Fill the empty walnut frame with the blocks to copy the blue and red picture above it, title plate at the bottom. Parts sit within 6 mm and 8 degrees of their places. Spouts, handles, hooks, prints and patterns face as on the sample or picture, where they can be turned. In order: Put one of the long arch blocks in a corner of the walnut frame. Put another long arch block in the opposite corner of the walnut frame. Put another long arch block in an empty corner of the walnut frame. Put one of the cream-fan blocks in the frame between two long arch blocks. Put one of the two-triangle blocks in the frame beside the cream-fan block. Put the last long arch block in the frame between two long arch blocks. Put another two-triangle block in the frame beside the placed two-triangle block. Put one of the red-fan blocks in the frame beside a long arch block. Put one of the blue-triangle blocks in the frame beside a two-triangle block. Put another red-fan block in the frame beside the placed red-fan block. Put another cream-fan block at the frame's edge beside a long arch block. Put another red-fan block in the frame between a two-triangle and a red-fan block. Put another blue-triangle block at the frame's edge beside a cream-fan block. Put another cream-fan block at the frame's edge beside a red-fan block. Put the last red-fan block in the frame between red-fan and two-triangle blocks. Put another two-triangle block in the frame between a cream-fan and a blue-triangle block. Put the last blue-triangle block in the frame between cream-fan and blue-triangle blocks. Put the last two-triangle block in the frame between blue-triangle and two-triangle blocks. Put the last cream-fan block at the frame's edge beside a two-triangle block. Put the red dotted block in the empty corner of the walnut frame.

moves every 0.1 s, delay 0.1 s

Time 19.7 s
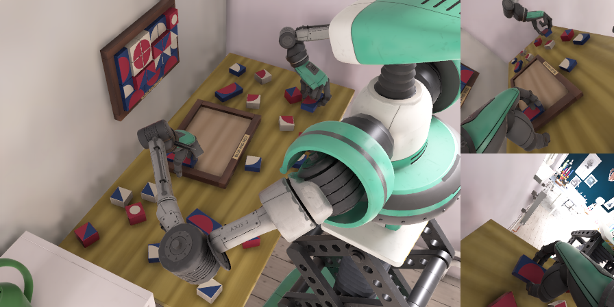C546 R562749552501600500584499445039t515519624i524573626m506573626r490540562l479540556e617684550 L468747473499600500456500410056t515489625i524417626m506418626r490460563l478461558e478700373

R477494491500532500500i499492498r500500497l500500498 L520506439499511499500r500500502
R477498490499534500500e497500501 L519508443499511499500
R477498490499534500500 L516509450500510499500
R477497490500534500500r499501498l500501498 L512507463500507499500
R477498490500534501500 L508504476499504499500
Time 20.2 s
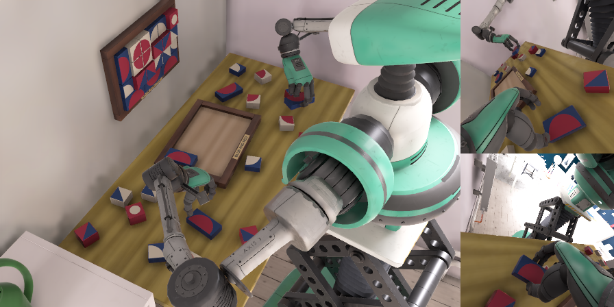C546 R550746547502600500539499408039t515519624i524572626m506573625r491540558l479540553e615685550 L478750443500600500439500421056t515489625i524417626m506418626r490460566l478461559e486687347

R478499491500534501500 L504503488
R478500491500534501500r500502499l500501499
R477500490500534501500 L500500500500500500500
R477501490500534500500
R477501490500534500500e510495499
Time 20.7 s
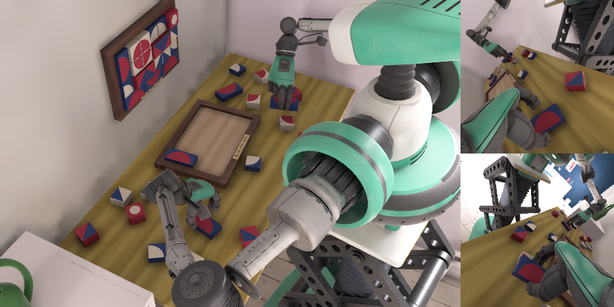C546 R538746542501600500477500403039t515519624i524572626m506573625r490542556l478542551e619685550 L480751436500600500437500423056t515489625i524417626m506418626r490460566l478461559e487682343

R477502490500533501500
R477501490501533501500
R478503490501534501500
R477502490500534501500
R478503490500534500500
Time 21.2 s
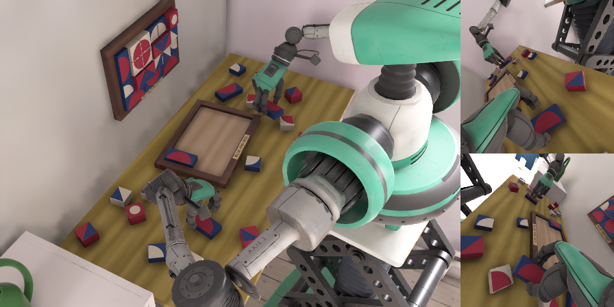C546 R525747537502600500424501435039t515519624i524572626m506573625r490542556l478542551e623684549 L480751436500600500437500423056t515489625i524417626m506418626r490460566l478461559e487682343

R478503490501534500500
R477503489501534501500
R477503489501533501500
R477504490501533500500
R478503491501531500500
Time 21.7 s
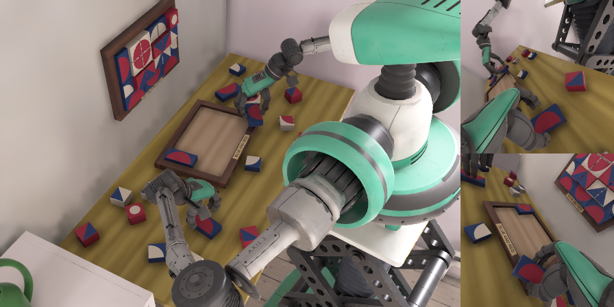C546 R513748531501600499400501491039t515519624i524572626m506573625r490542556l478542551e619687549 L480751436500600500437500423056t515489625i524417626m506418626r490460566l478461559e487682343

R481503492501528501500
R486503494501521501500e480511497
R491504496501513501500
R496502498501506500500
hold
